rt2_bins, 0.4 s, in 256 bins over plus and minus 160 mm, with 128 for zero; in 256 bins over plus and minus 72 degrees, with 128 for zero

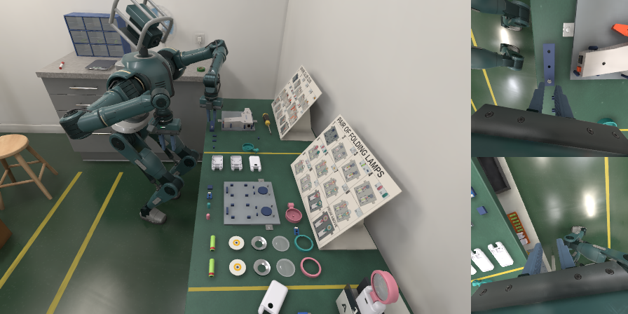R 330 -409 120, 0 1 -100, -98 -19 -1, 29. L 391 -49 66, 0 0 -100, 100 3 0, 20. Base. Camera 761 -1130 695, -17 78 -61, 97 24 4

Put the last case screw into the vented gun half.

0 128 128 128 128 128 128 188 128 128 107 128 128 128 209 128 128 128
